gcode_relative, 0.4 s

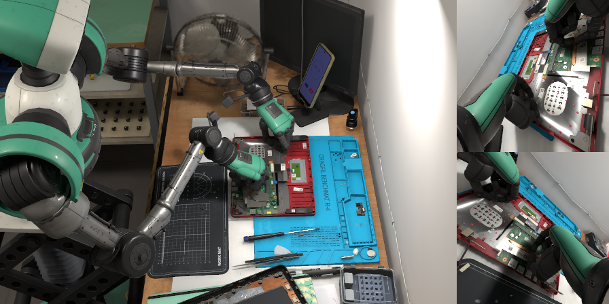R 467 89 17, -1 1 -100, 100 0 -1, 0, tips 17 36 106, 19 54 109, 7 45 63, -10 42 56, -22 42 51. L 540 238 7, 1 0 -100, -67 75 -1, 1, tips 17 -36 106, 18 -59 108, 6 -44 74, -10 -40 66, -22 -39 60. Base. Camera 446 -1099 1246, -2 73 -68, 100 -3 -6

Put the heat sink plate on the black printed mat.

T1 G91 G1 X11.0 Y-0.7 Z2.2 A0.0 B0.0 C0.0 S0.1
T2 G91 G1 X0.0 Y0.0 Z0.0 A0.0 B0.0 C0.0 S2.4
